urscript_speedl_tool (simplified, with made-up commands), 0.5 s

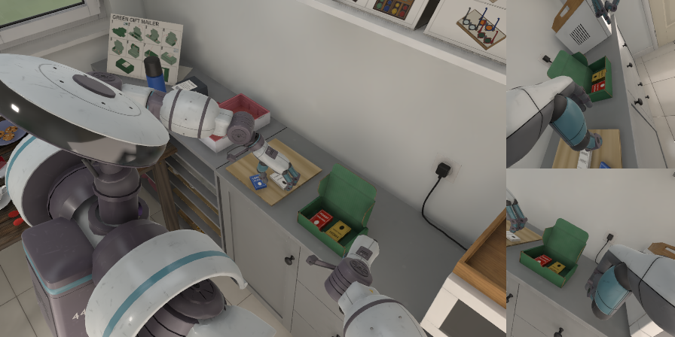R 279 1001 659, 9 95 31, 62 -30 72, 0, tips 30 54 100, 26 60 154, 9 54 93. L 71 1042 1014, 9 99 14, -93 4 37, 67, tips 21 -14 153, 29 -101 154, 6 -102 155. Base. Camera 1958, -1 69 72, 100 1 0

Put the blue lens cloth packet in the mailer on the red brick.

right: speedl(in_tool([0.000, 0.000, 0.000, 0.00, 0.00, 0.00]), a=5)
right: rq_move(255)
right: set_thumb([0.000, 0.000, 0.000])
right: set_index([0.000, 0.000, 0.000])
right: set_middle([0.000, 0.000, 0.000])
left: speedl(in_tool([-0.044, 0.102, 0.021, -0.10, 0.06, -0.67]), a=5)
left: rq_move(112)
left: set_thumb([0.000, 0.000, 0.000])
left: set_index([0.000, 0.000, 0.000])
left: set_middle([0.000, 0.000, 0.000])
set_base([0.000, 0.000, 0.000])
